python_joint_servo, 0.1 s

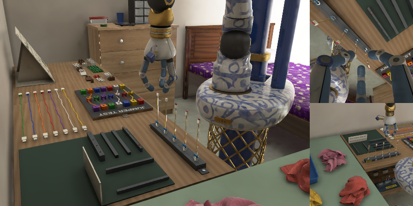R joints -19 11 -40 120 4 55 82, 390 -117 180, -7 -4 -100, -25 -97 6, 32, tips 0 -24 147, 21 12 146, -21 12 146. Torso joints 480. Camera 1073 298 430, -79 -50 -36, -54 84 1
arm.servo_j([-0.337, 0.194, -0.695, 2.088, 0.070, 0.958, 1.429])
arm.gripper.move(0.032)
arm.move_thumb(0.000, -0.024, 0.147)
arm.move_index(0.021, 0.012, 0.146)
arm.move_middle(-0.021, 0.012, 0.146)
torso.move(0.480)

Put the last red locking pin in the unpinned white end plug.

arm.servo_j([-0.338, 0.192, -0.695, 2.089, 0.068, 0.958, 1.428])
arm.gripper.move(0.036)
arm.move_thumb(0.000, -0.029, 0.148)
arm.move_index(0.025, 0.014, 0.148)
arm.move_middle(-0.024, 0.014, 0.148)
